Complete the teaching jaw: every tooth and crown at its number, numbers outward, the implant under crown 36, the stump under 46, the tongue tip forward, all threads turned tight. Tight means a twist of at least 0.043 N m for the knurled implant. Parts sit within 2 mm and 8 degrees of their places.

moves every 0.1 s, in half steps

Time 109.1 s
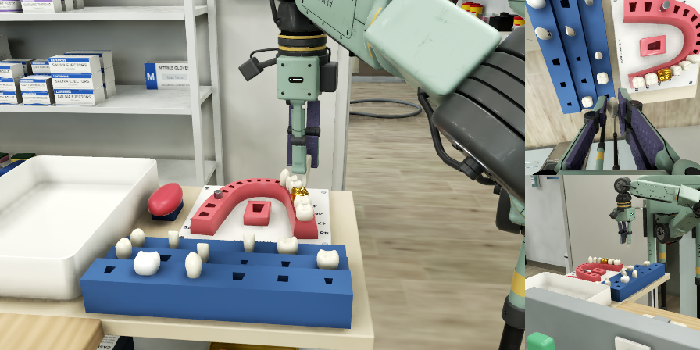C523 R513561414501600499527500596017e542524332

R484502601502510502500e423502576
R484506599502510500500e422512581
R485508597502510500500e432512583
R484512599502512502500e448502585
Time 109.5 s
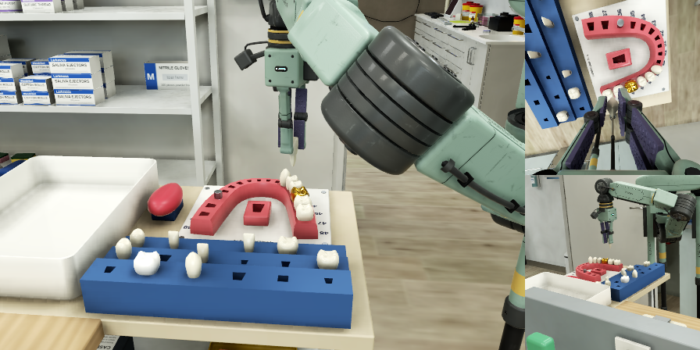C523 R510562433501600500533500594017e525526351

R485516597502512502500e456500585
R485522597502512502500e447526590
R485532591502510500500e450536585
R486546585502510500500e463528576
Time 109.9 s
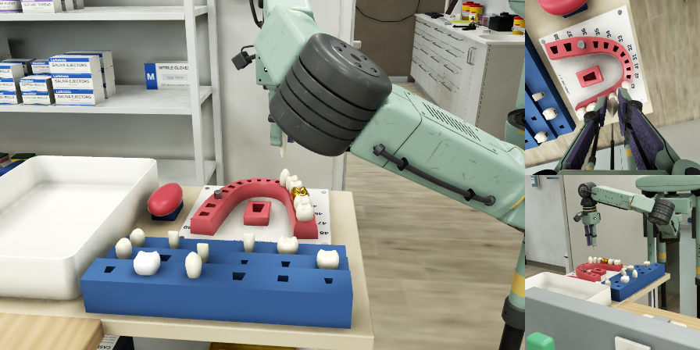C523 R507567457501600500542500591017e515530370

R489556561502510502500e476524552
R494560536502510502500
R496552514502508500500
R498540504
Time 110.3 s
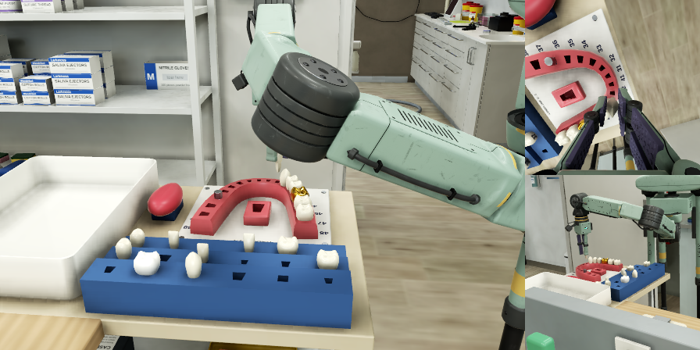C523 R505579466500600500548500588017e511535378

R498524500
hold
hold
hold
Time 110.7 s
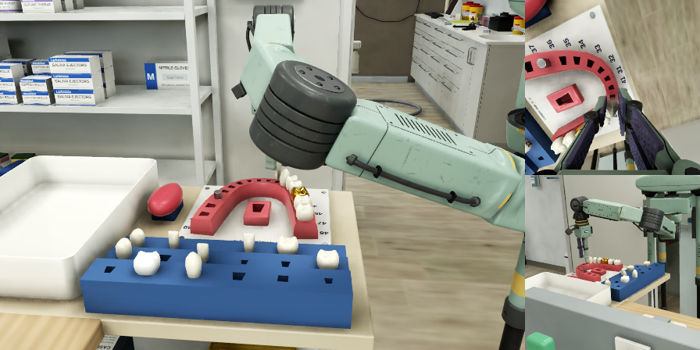C523 R505582467500600500549500587017e510536378

R500512500
R500524500
R500528500
R502526498
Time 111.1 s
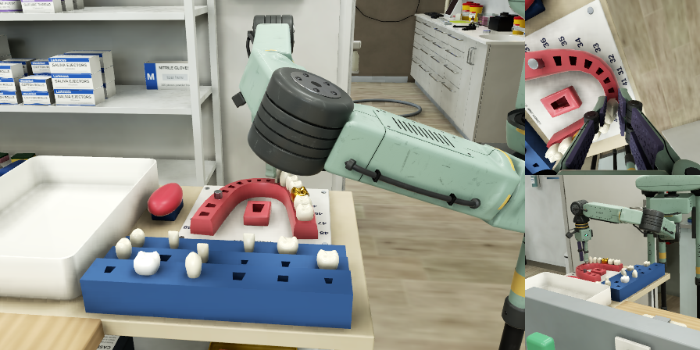C523 R505587467500600500549500587017e510538377

R502520498
R500512500
hold
R500504500
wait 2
R500504500500500500510
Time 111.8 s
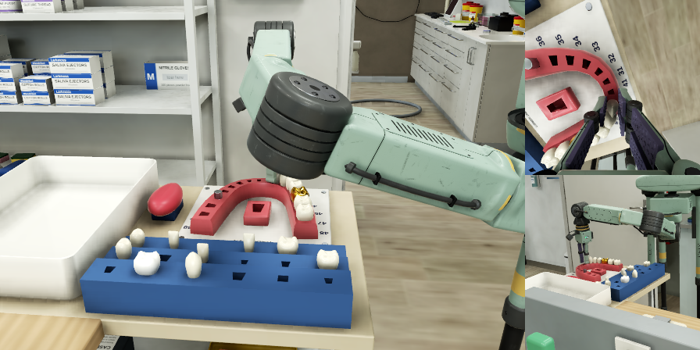C523 R505589466500600500549500587017e509539377

R500504500500500500508
hold
hold
hold
hold
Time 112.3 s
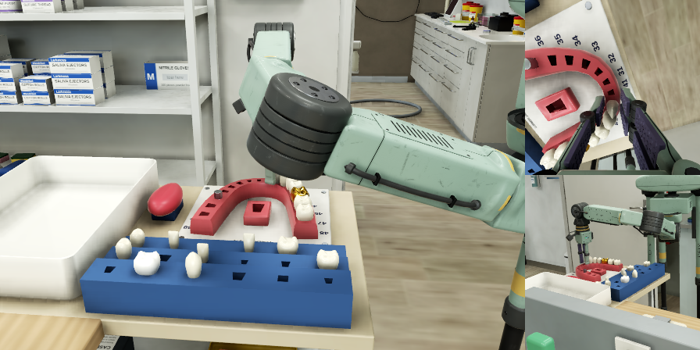C523 R505589466500600500549500587025e509539377

R500478500
R498456498
R489438487500496500500
R479432469500490500500
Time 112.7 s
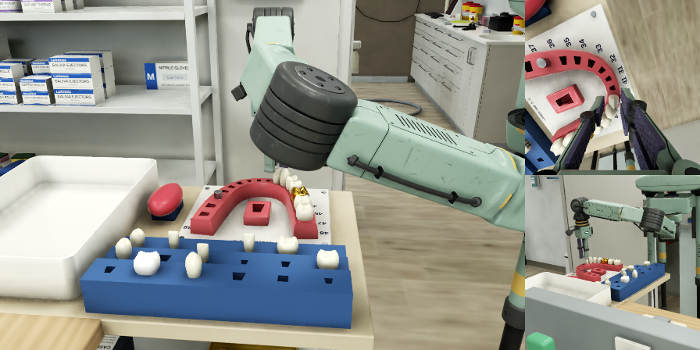C523 R505583466500600500548500588025e511536376

R462446445500488500500
R448470427500488500500
R441490421500486500500
R439498418498486500500
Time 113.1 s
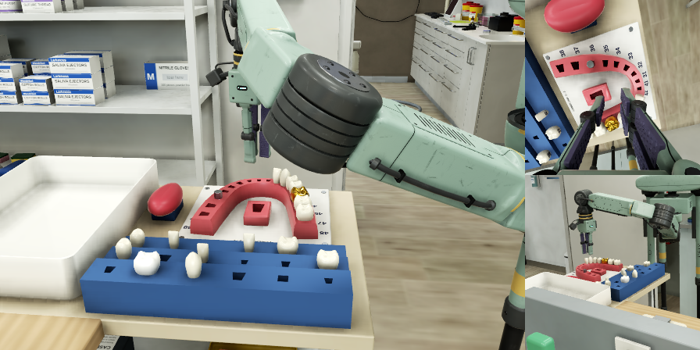C523 R495573453500600501540499592025e515534365

R439504418498486500500e512518449
R441508421498486500500
R441512419500488500500
R443514419500488502500
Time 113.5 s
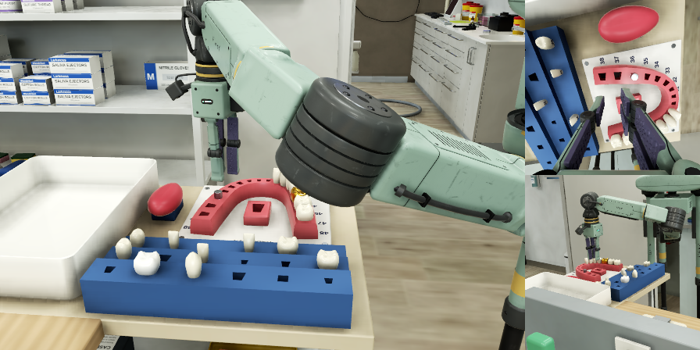C523 R482574435501600500530500595025e518537354

R443518419500486502500
R443522423498486500500
R448524429498486500500
R455528438500486500500
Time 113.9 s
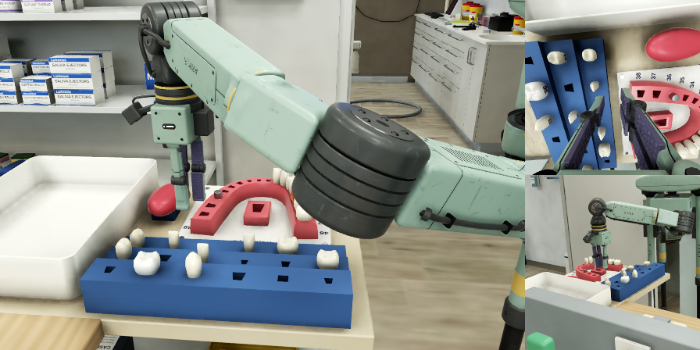C523 R468579416501600500519500598025e520541347

R469528456500486502500
R482528478498488502500
R493518491
R498506498500498500500
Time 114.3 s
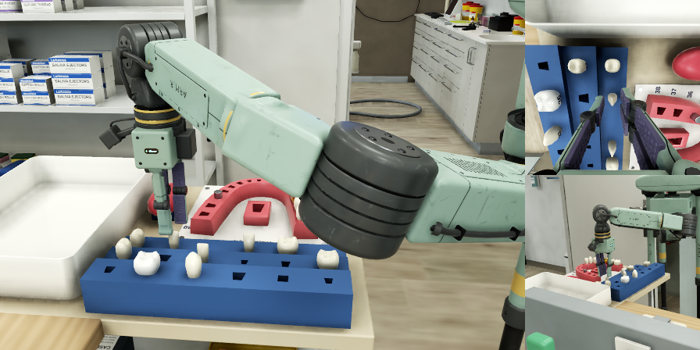C523 R464584410500600500511500599025e521544344

hold
hold
R498510500
R498522500
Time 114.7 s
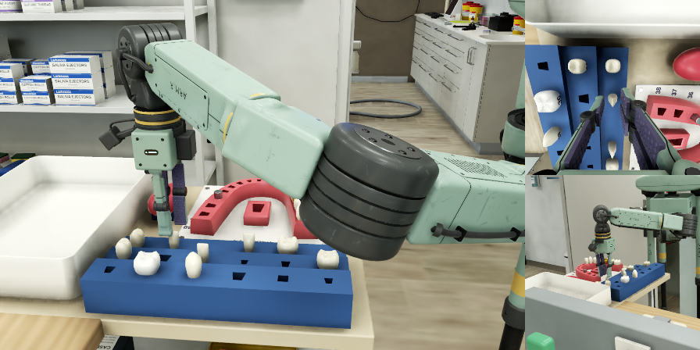C523 R464585410500600500511500599025e521544343

R500528502
R500526502
R500518500
R500510500
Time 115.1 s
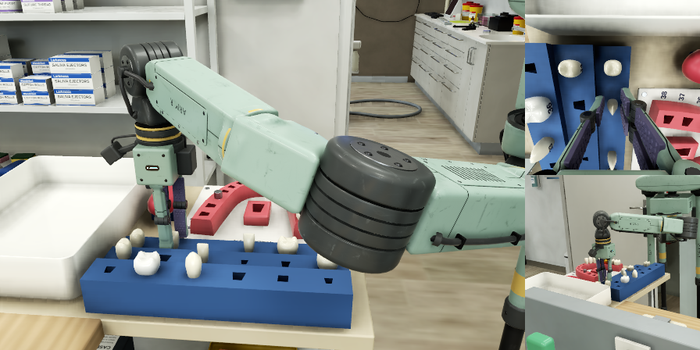C523 R463591410500600500511500599025e521546343

R500506500
hold
hold
R500500500500500500484
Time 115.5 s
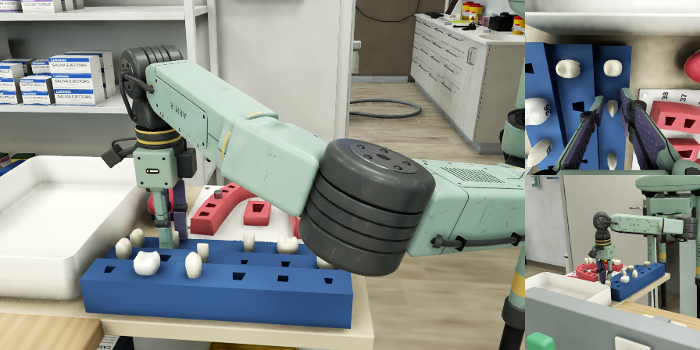C523 R463591410500600500511500599025e521547343

hold
hold
hold
hold
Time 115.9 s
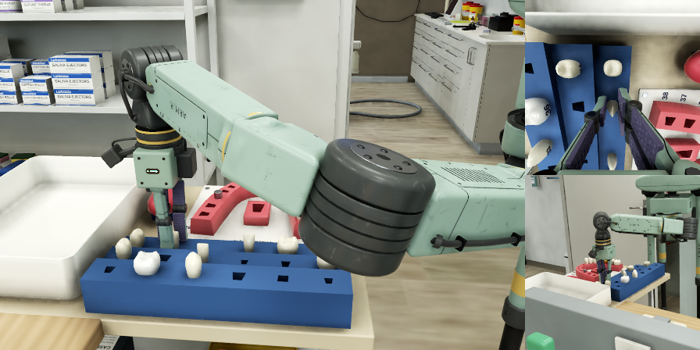C523 R463591410500600500511500599016e521547343

hold
hold
hold
hold
hold
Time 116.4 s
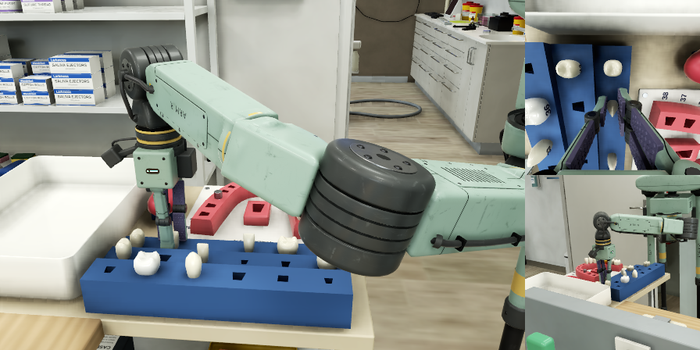C523 R463591410500600500511500599016e521547343

R500476500
R502452500
R505428507
R508414515500502500500
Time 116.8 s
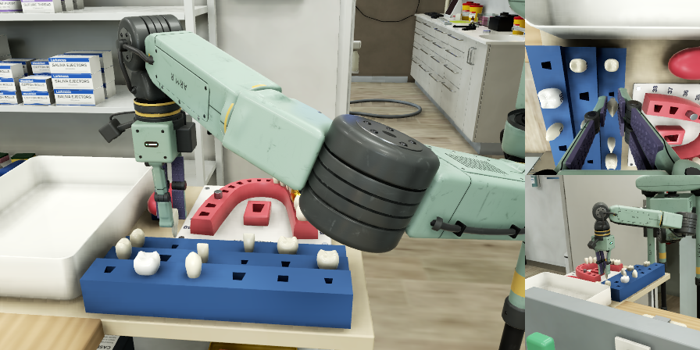C523 R464579411500600500511500599016e521542344

R525426541
R544454568500504500500
R553478585e486484537
R554492589500504500500e481492540
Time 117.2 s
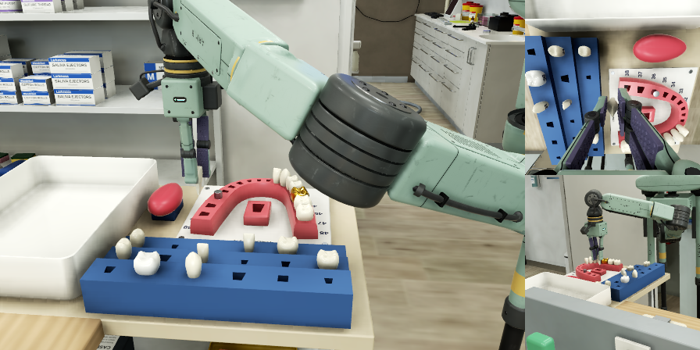C523 R474570426500600500514500599016e520535352

R556502589500504500500
R556506587500504498500
R558510587500504498500
R556514587
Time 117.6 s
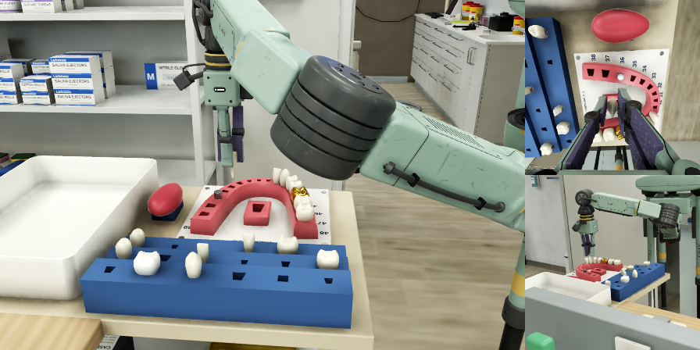C523 R486572446500600499517501599016e516533362

R556518587502504500500
R554522587
R547526576502504500500
R541530565
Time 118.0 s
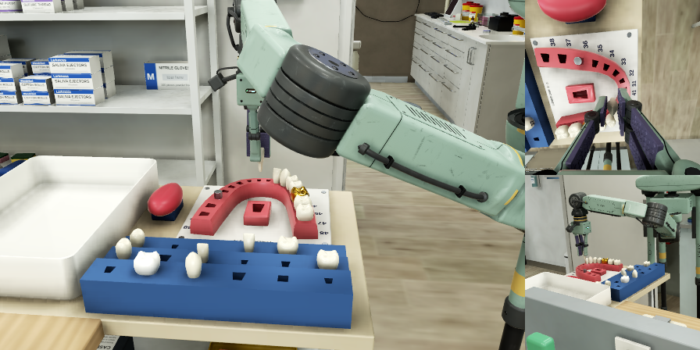C523 R497576462500600500519500598016e513532375

R525532543500504500500
R514530522
R505520507
hold
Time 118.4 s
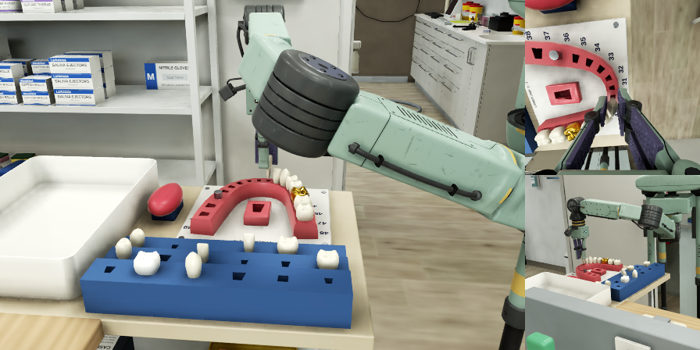C523 R500582468500600499521501598016e511534379

hold
hold
R500512502
R500524502
R500528502
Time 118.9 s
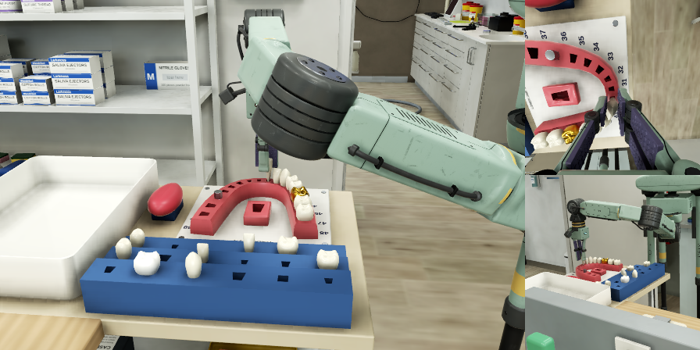C523 R500585468500600500521500598016e511535379

R500526500
R500520500
R500512500
hold
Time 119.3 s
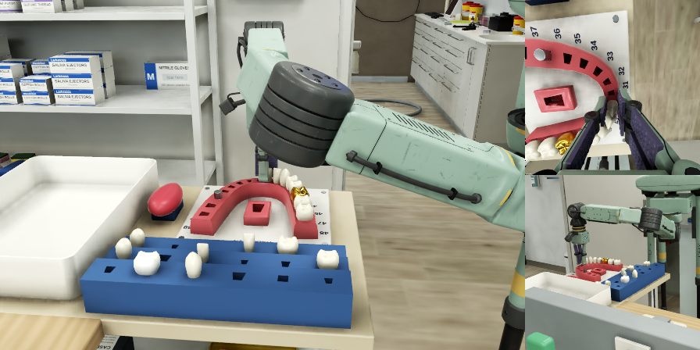C523 R500589468500600500521500598016e510537379

R500502500
hold
hold
R500502500500500500510
R500502500500500500508
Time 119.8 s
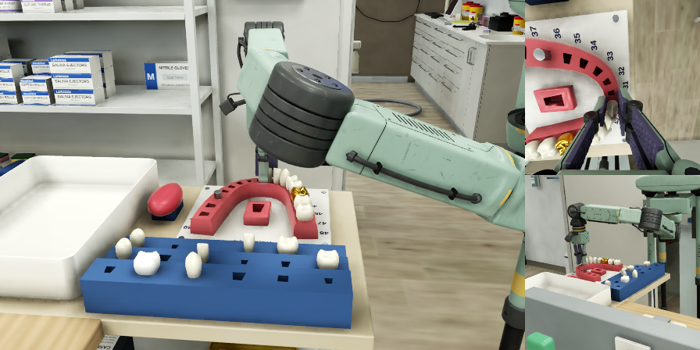C523 R500589468500600500521500598020e510537379

hold
hold
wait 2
R500478500
R498452496e504490498
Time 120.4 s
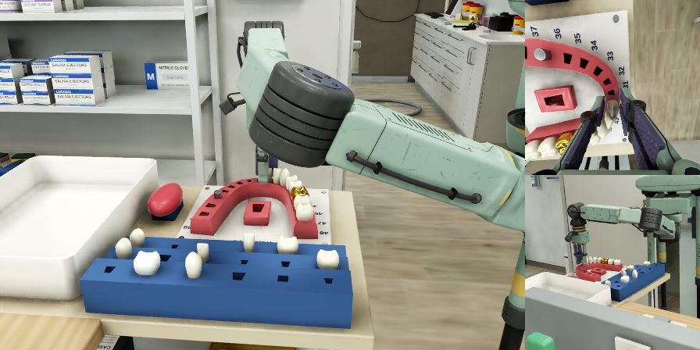C523 R500589468500600500521500598024e510536379

R493432477500498500500e512478485
R485432454e518474466
R476442427500496500500
R472466410
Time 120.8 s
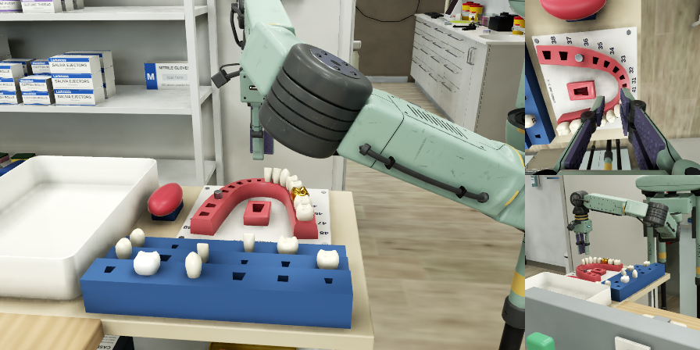C523 R497574459499600500519500598024e514531372

R467482400500498498500
R466492397500496498500
R468500398
R468504398498496500500
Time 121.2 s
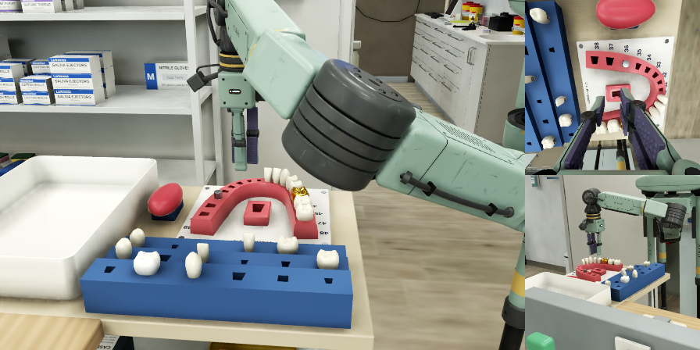C523 R490571436500600501517499599024e520533354

R467508400
R467512400498496500500e530528437
R466516397
R469518404498498500500
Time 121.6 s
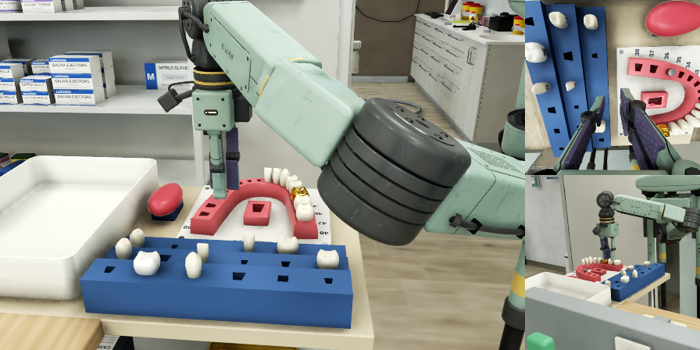C523 R483574414500600501514499599024e526539339

R470522410498496500500e540506450
R473526420500496500500e541494458
R482528444e530498471
R490528469500496502500e514510482
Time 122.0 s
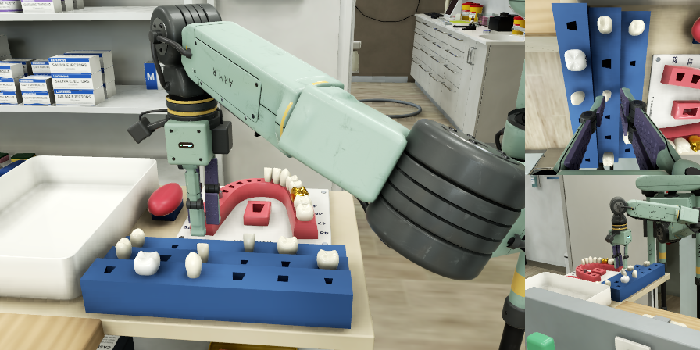C523 R477579397500600501512499599024e534540330

R496518485
R498506496498500500500
hold
hold
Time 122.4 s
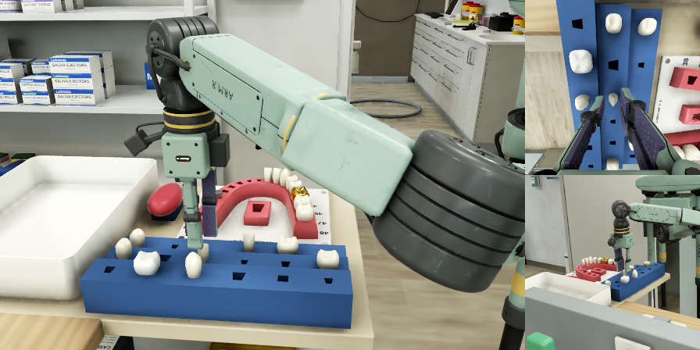C523 R477582395500600500511500599024e534541329

R500510502
R500522504
R498526502
R498526500
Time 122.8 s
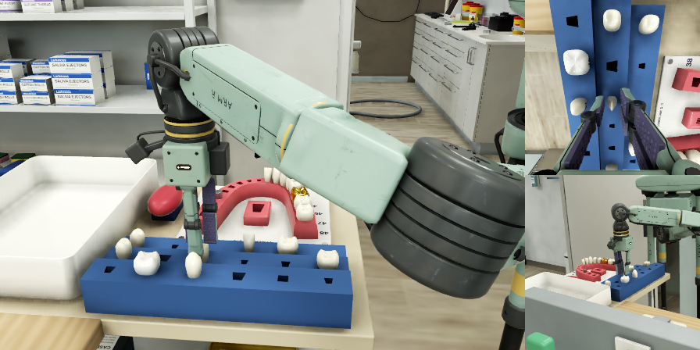C523 R476585396500600500511500599024e534543329

R500520500
R500512500
R500504500
hold
